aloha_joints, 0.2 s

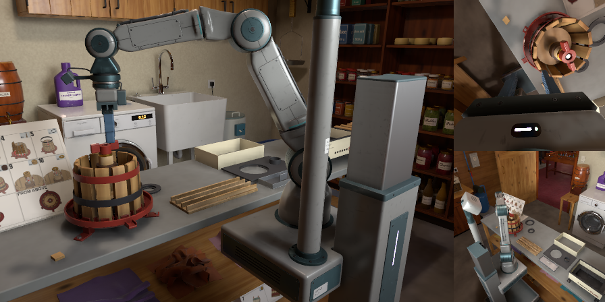R joints -47 21 13 81 -5 79 -7, 348 433 1039, 1 0 -100, 92 -39 1, 52. Torso joints 402. Base. Camera -539 772 1265, 74 -61 -28, -63 -78 1
[-0.824, 0.366, 0.223, 1.411, -0.087, 1.372, -0.118, 0.47, 0.402, 0.000, 0.000, 0.000]

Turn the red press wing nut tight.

[-0.859, 0.338, 0.239, 1.450, -0.083, 1.364, -0.066, 0.47, 0.402, 0.000, 0.000, 0.000]
